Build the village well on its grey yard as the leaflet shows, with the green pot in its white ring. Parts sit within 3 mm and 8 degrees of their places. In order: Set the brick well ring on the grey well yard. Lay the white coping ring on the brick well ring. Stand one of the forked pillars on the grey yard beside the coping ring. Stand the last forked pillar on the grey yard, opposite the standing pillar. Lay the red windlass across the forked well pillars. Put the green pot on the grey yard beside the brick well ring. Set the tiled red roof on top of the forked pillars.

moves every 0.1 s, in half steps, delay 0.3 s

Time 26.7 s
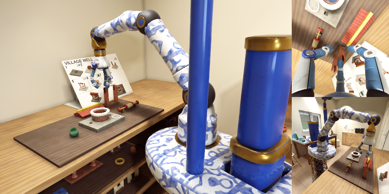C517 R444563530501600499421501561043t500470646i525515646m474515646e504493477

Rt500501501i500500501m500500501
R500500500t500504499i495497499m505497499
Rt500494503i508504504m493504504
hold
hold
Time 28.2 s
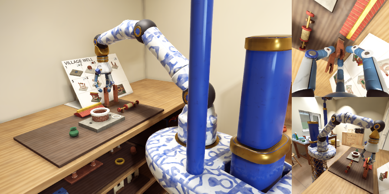C517 R444574540500600500420500560034t500475647i522512647m479513647e502500483

R500500500
Rt500503500i497499500m503498500
Rt500506500i495498500m505497500
Ri495497500
Rt500506500i495497500m505497500
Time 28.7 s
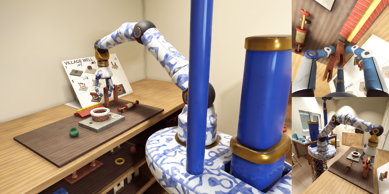C517 R444579540500600500420500560034t500475647i522512647m479513647e501500484

Rt500506500i495497500m505497500
Rt500505500i495497500m505497500
Ri495497500m505497500
Rt500503499i496498498m504497498
Rt500506497i492496495m508495495
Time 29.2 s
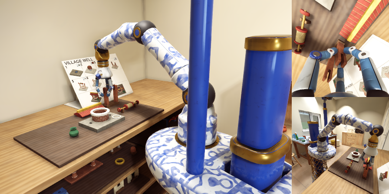C517 R444579540500600500420500560018t500484647i515509647m485509647e501500484

Rt500510495i489494493m512493492
Ri489494493
Ri489494494
Rt500508496
hold
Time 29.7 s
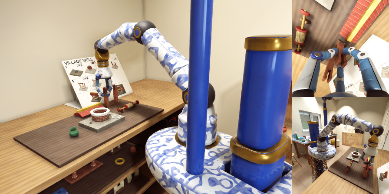C517 R444579540500600500420500560015t500485647i514508646m486508647e501500484

hold
R500488500
R499476498
R498466491
R499458480
R496448456
R492440436
R492438423
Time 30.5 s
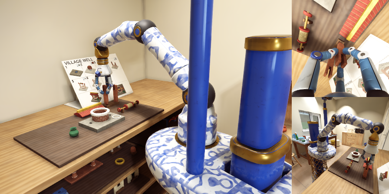C517 R444574539500600500420499560015t500485646i513508646m486508646e502499483

R491442416
R490448411
R490454408499502498500
R490462406
R490472403
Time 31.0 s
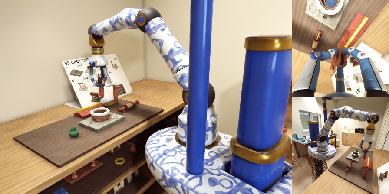C517 R442559522499600501420499560015t500485646i513508646m486508646e506488471

R490488403m512495494
R489504401
R490532411
R493558427
R494576450
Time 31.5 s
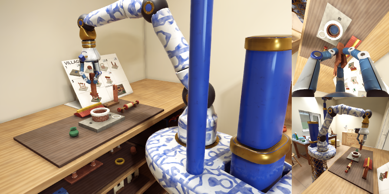C517 R439551495500600501421499561015t500485646i513508646m486508646e511480458

R498582467
R500568484
R500546494
R500522500
R500506500
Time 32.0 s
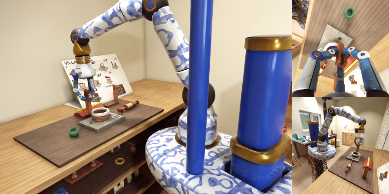C517 R436567478500600500421500561015t500486646i514507646m487508646e510479453

hold
hold
R504504499498500501500
R507512499497502503500
R504514499
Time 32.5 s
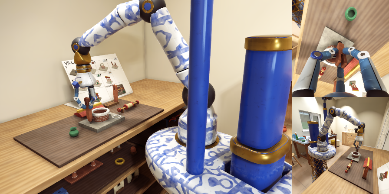C517 R436573477500600500421500561015t500486646i514507646m487508646e508480453

R500514500
R500516500
R501516502
hold
hold
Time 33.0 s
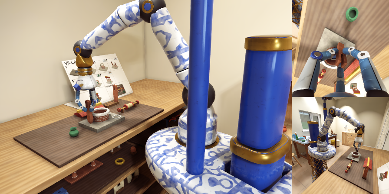C517 R437577477499600499421500562015t500486646i514507646m487508646e508480454

R500502500
hold
Rt500506497i491497496m508495496
Rt500502499i497499499m503498499
Rt500499500i501500500m499500500
Rt500499500i501501500m499501500
Rt500498500i501501500m499501500
Rt500498500i502501500m498502500
Rt500494500i505503500m495503500
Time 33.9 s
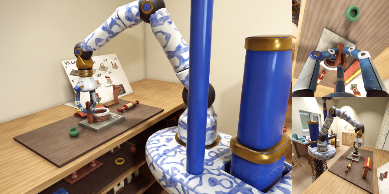C517 R437578477499600499421500562017t500484646i515508647m485508647e507480454

Rt500492500i507504500m494504500
Ri505503500m495503500
hold
hold
Ri500501500
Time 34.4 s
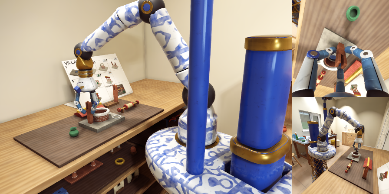C517 R437579477499600499421500562030t500477646i520511647m480512647e507481454

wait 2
R500484500
R500466500
R500456500
R501452504
R504452520
R510458542
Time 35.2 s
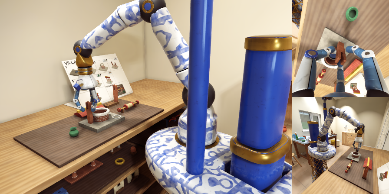C517 R437575477498600499421500562034t500475646i522513647m478513647e509480454

R515468572
R519478592
R521486601
R522490605502500499500
R522494605
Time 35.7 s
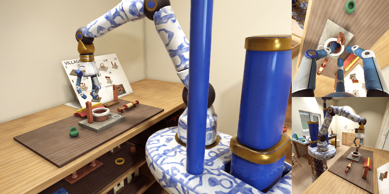C517 R439563486499600499421500562034t500475646i522513647m478513647e512479455

R522496602
R524498604
R522500602
R521504604
R521506604502500499500
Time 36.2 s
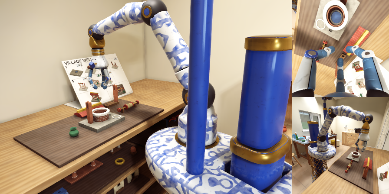C517 R446560515499600499421500562034t500475646i522513647m478513647e510484467

R521510601
R520514594503500500500
R516518573
R509520545
R503514519
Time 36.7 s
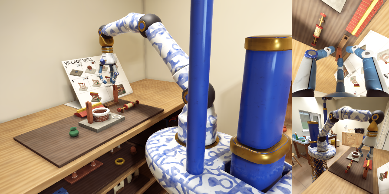C517 R452562543500600499421501562034t500475646i522513647m478513647e506496483

hold
hold
R500498500
hold
R502502499
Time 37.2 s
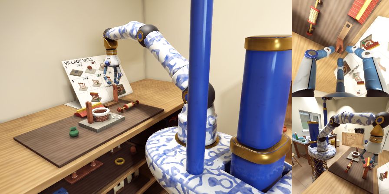C517 R455565554500600500421500561034t500475646i522513647m478513647e505504490

R502514499500498500500
R503528500500496500500
R503542500
R502548499
R502546499
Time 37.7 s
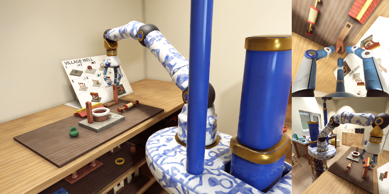C517 R455568554500600500421500561034t500475646i522513647m478513647e505504490

R502536499
R500518500
R500504500
hold
Rt500502500i498498500m503498500
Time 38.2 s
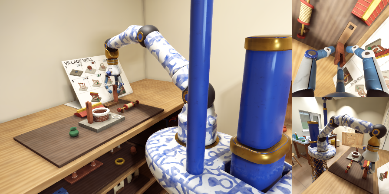C517 R455579554500600500420500560034t500475646i522513647m478513647e505505491

Rt500505500i496497500m504497500
Rm504497500
Rt500505500i495498500m505497500
Rt500505500i495498500m505497500
Rt500505500i495498500m505497500
Rt500505500i495497500m505497500
Rt500501500i499499499m502499499
